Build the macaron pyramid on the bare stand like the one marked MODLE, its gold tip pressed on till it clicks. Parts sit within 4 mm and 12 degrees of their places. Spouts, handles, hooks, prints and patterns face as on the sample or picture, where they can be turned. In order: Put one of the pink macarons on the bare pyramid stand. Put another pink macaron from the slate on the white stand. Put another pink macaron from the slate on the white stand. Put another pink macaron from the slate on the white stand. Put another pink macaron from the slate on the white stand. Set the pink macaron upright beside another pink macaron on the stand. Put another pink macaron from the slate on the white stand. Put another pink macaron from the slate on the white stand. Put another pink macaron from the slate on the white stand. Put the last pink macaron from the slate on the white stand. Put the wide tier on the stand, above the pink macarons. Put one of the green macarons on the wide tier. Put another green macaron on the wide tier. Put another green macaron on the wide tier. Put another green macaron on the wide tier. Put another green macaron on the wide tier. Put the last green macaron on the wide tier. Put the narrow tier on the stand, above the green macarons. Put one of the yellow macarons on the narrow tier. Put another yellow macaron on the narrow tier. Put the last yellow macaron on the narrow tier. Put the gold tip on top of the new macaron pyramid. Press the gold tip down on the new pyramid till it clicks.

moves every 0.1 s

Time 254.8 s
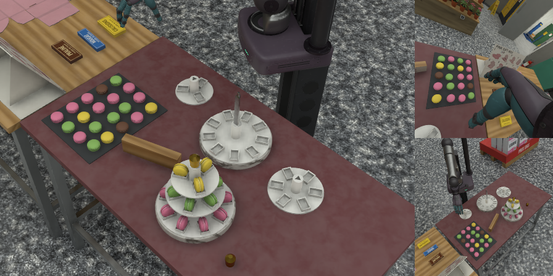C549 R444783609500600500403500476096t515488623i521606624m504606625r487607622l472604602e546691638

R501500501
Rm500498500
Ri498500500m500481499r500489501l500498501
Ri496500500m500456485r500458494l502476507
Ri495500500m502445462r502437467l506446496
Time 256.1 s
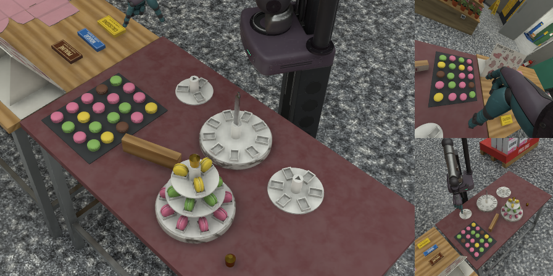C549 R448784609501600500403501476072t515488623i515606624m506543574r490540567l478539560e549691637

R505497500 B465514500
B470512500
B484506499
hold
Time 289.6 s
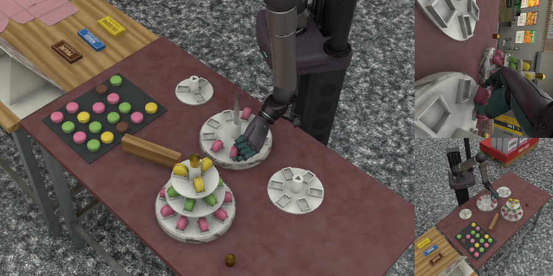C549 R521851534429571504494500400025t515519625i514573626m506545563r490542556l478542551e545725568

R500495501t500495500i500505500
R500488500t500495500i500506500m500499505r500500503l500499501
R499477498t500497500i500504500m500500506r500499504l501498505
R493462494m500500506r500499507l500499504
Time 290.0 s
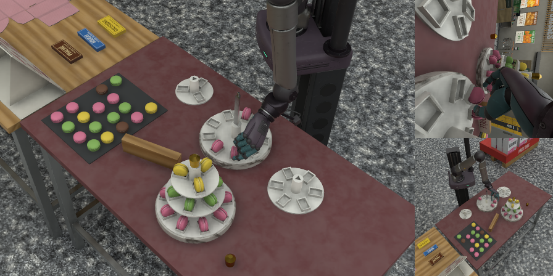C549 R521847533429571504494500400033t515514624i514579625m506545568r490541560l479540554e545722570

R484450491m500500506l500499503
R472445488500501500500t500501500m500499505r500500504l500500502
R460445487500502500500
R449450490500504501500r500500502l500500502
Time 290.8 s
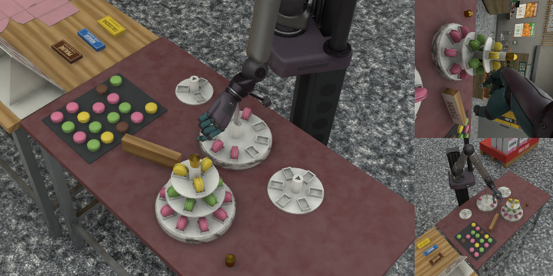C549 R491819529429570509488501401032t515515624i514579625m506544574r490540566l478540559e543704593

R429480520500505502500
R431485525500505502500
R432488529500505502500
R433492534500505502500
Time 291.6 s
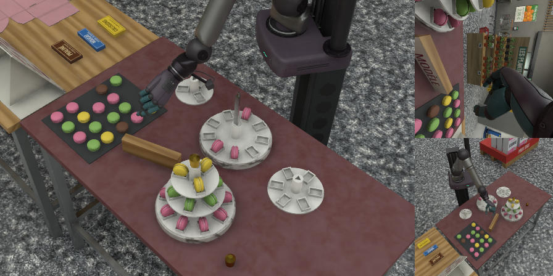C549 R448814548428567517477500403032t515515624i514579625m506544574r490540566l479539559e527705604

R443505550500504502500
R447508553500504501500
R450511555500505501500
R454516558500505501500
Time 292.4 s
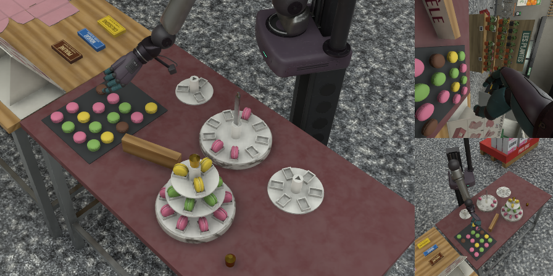C549 R418825583428565525467500406032t515515624i514579625m506544574r490540566l479539559e504714622

R488546556500504501500e465532533
R496553547
R501556537500502501500
R504552524
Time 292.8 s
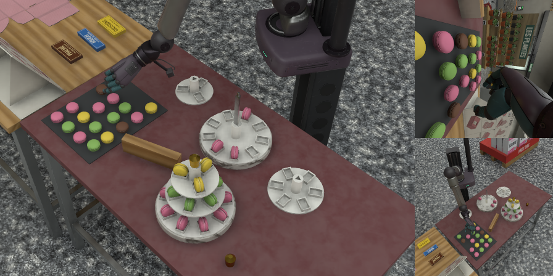C549 R415842597429565527464500407032t515515624i514579625m506544574r490540566l479539559e493725631

R504543514
R504528507
hold
hold
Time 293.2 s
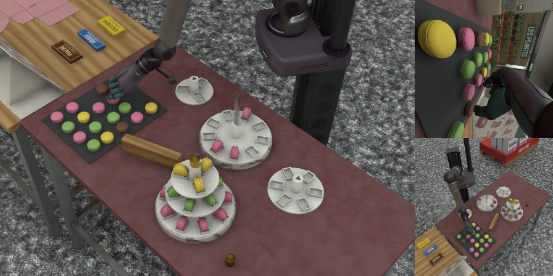C549 R416851599429564527464500407032t515515624i514579625m506544574r490540566l479539559e488733631

hold
hold
R500508500
R500516500
R500522500
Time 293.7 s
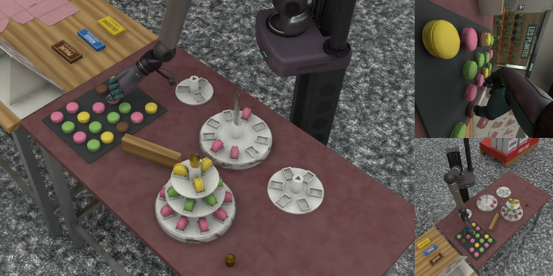C549 R416853599429564527464500407032t515515624i514579625m506544574r490540566l479539559e486735631

R501522500
R501515500
hold
hold
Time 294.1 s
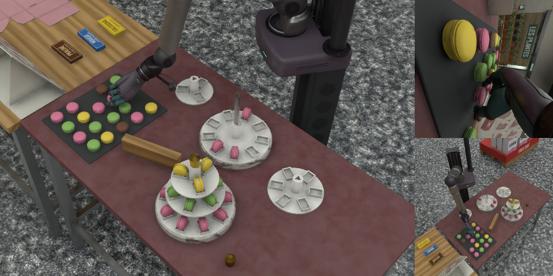C549 R416859599429564527464500407032t515515624i514579625m506544574r490540566l479539559e484740630

hold
hold
Rt500505500i500495500
hold
R501499500t500505500i500494500
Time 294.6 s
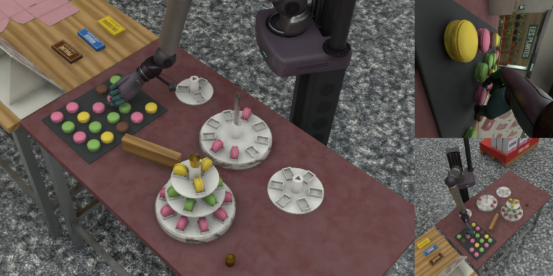C549 R416859599429564527464500407026t515518625i515576626m506544574r490540566l479539559e484740630

Rt500504500i500494500
Rt500504500i500494500
R501496500i501496499
R502488501t501508498i502492498m500500498r500500498l500501498
R505479501498499500500t501513497i502488497m500500497r500500497e508484510
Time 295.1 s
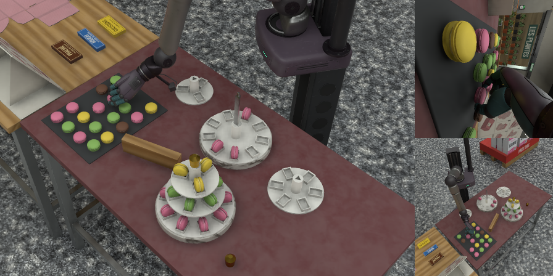C549 R416858599429564527464500407023t515520625i515572625m506544574r490540565l479539559e484739630

R513472499494495499500m500500497l501500497e511480526
R522469498489491497500t501513498i501488498m500500497r500500497l501500498
R532472496485488494500m500500497r500500497l501500498
R538476495483486492500m500500497l500500498
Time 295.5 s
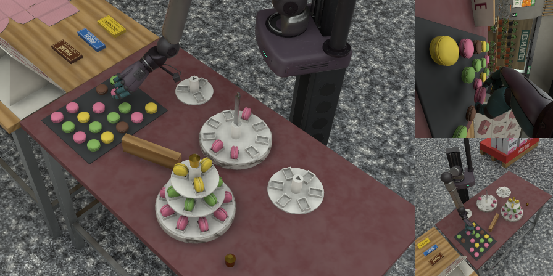C549 R422850598429569516471492405022t515521624i515572625m506544570r491540562l479540556e488732641

R542481494482485490500m500500497r500500497l500500498
R544485493482484489500
R546488492484484487500m500500497r499501497l500501498
R547491491485484485500
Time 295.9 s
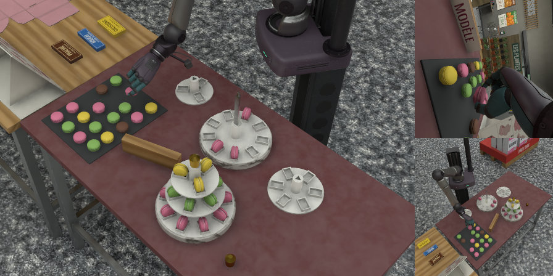C549 R435845595437577491485477404022t515521624i515572625m507544566r490540559l479540553e493731659

R547492491487484483500m500500497l500501498
R547494491488484482500
R546495490490484481500m500501498r500501499l500501499
R547496490492484480500
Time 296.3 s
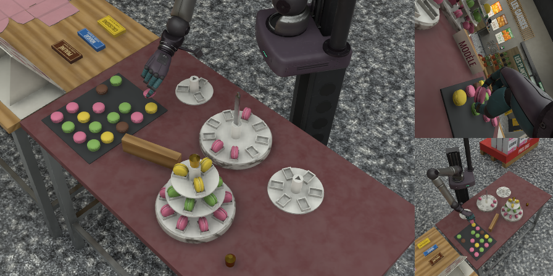C549 R451843592456585471496466406022t515521624i515572625m507544563r490541557l478541552e497732670

R547497489494485479500
R547497489496485478500r500501499
R546498488498485477500
R544498489500485477500
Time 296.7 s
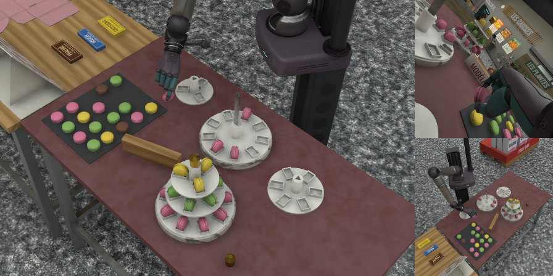C549 R466842588482591462503462408022t515521624i515572625m506545563r490542556l478542551e497728665

R543499489502486477500
R543499488504487477500
R543499488506487478500
R542499488507487478500
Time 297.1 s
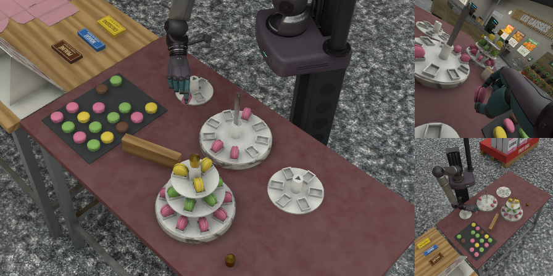C549 R481842585510593465508464407022t515521624i515572625m506545563r490542556l478542551e496725654

R540500488509487479500
R539500487511488479500e494498463
R538501487512488480500e495499462
R537502488514489481500e496501460
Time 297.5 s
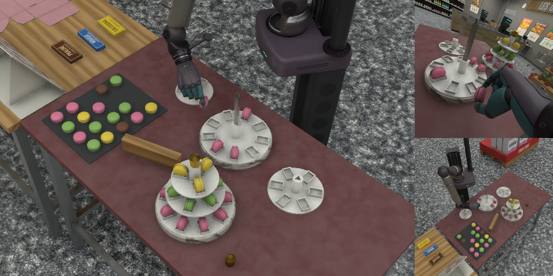C549 R493842582533592476513471405022t515521624i515572625m506545563r490542556l478542551e494724642

R536503488515489482500e497502458
R534503488517490483500
R531504489518490484500
R529504490518490486500
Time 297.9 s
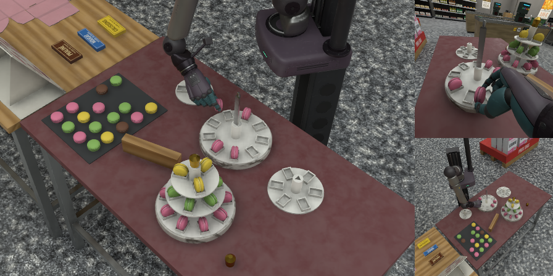C549 R506843579554584500521487403022t515521624i515572625m506545563r490542556l478542551e494724629

R524506492516492489500
R518508494512494492500
R511507497508497495500
R506504499
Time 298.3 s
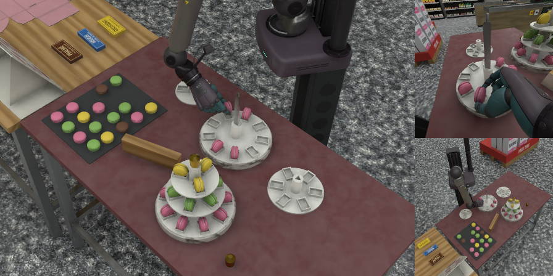C549 R513845577561577517527499404022t515521624i515572625m506545563r490542556l478542551e494727618

hold
hold
hold
R501505501
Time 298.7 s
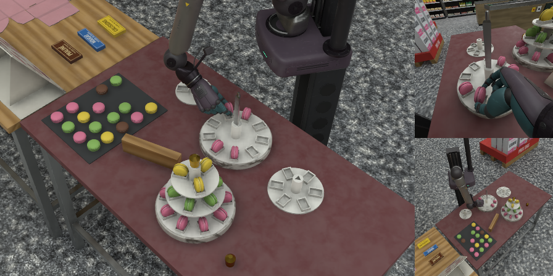C549 R514846577562576518528501404022t515521624i515572625m506545563r490542556l478542551e494727617

R501510502499500500500
R501514502
R501514502
hold
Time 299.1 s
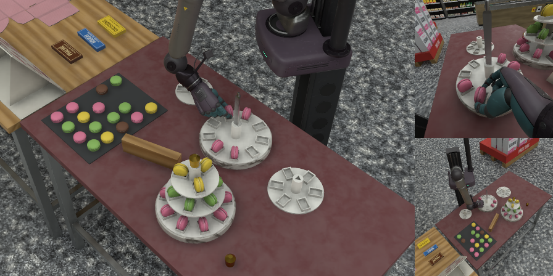C549 R514850577562576518528500404022t515521624i515572625m506545563r490542556l478542551e492730617

R500505501
hold
hold
R502501502
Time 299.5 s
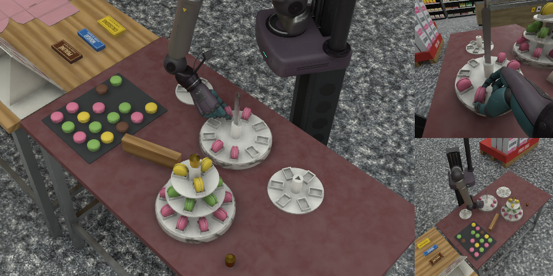C549 R513851577562576518528500404022t515521624i515572625m506545563r490542556l478542551e491731616

hold
Rt502509498i501490498
R502500502t500503500i500497500
Rt500499500i500501500
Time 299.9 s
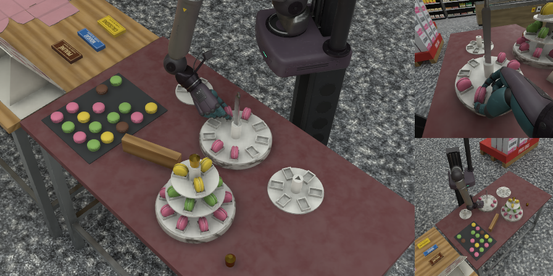C549 R513851577562577518528500404024t516521624i515573626m506545563r490542556l478542551e491731616

R502499502t499497500i500503500
R501496501t500495500i501505500
R497490500499500502500t500494500i500506500m500499505r500500503l501498502e504492506
R491484499497500504500t500496500i500503500m500499506r500499504l501497503
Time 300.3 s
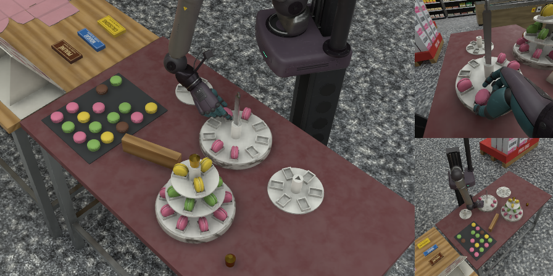C549 R513849577561577517528500404031t515515625i515579626m507544565r490542558l479540552e492730617

R480481498493501508500m500500507r500500505l500498505
R468480497489503512500m500500506r500500504
R456483496486504515500m500500505r500500504l500500503
R446486495485505518500r500500502
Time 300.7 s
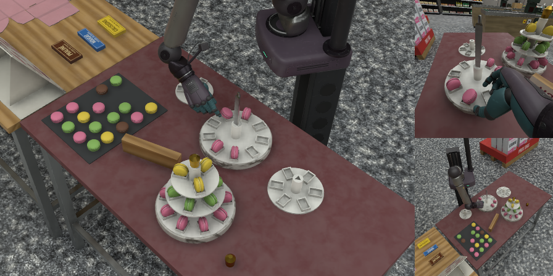C549 R502844575551586506526491404032t515514624i515579626m506544573r490542563l478539557e494725622

R440489493485506519500t500501500r500500502l501500502e498498526
R436491492486507520500m500500501e496501526
R433493492487508521500r500499501l500500502e494505524
R431495492488508521500r500499501e493508520
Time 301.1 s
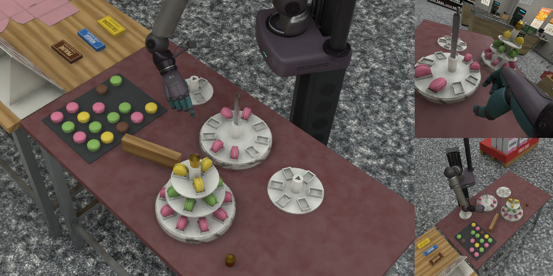C549 R481842571532594488521481404032t515515624i515579626m506544574r490541565l479539559e493725630

R430496492490508521500l500500501e493510516
R430497491492508521500r500499501e492512513
R430498490494509522500e491512509
R430498490495509522500e491513506
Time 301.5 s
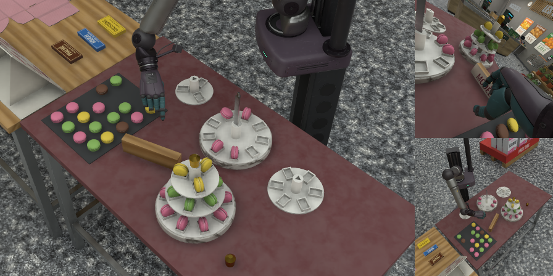C549 R460841567511597478518477404032t515515624i515579626m506544574r490540566l479539560e491728634

R431499490497509522500e490515503
R431500489499509522500e490517500
R431501489501509523500e489518496
R431502488503508523500e489519492
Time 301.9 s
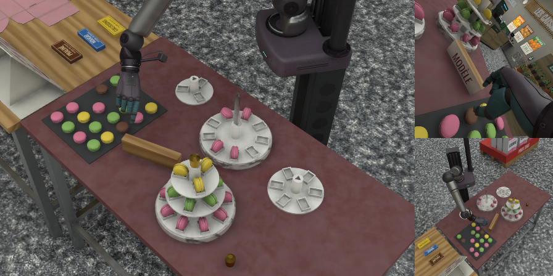C549 R434841562483596476514479403032t515515624i515579626m506544574r490540566l479539560e488733634

R432504488505508524500e488521488
R433505487506508524500e488523486
R436507488508507524500e488526484
R440509488509506524500
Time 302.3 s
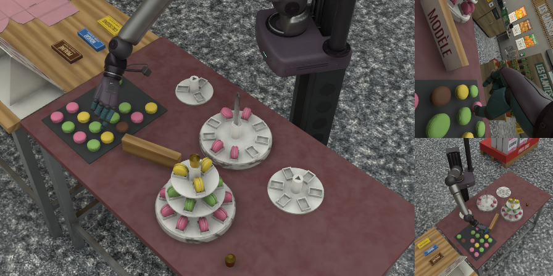C549 R411843558457589485511488401032t515515624i515579626m506544574r490540566l479539560e484740630

R446512490510506523500
R454515490509505521500
R466519493507503516500
R479521496505502511500
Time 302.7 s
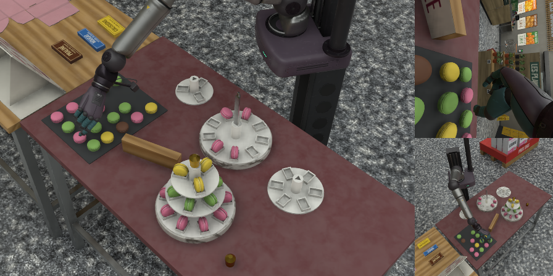C549 R396848555439579494507499400032t515515624i515579626m506544574r490540566l479539560e481749625

R490516499
hold
hold
hold
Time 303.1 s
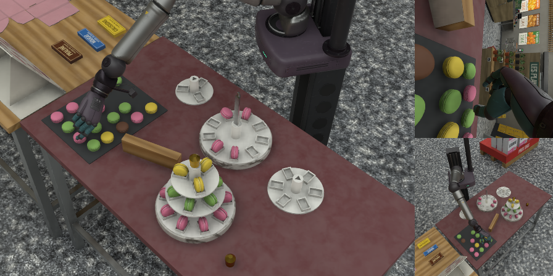C549 R394851554436576496507500400032t515515624i515579626m506544574r490540566l479539560e479754625

hold
R500508500
R500516501499500500500
R501522501
R501522501
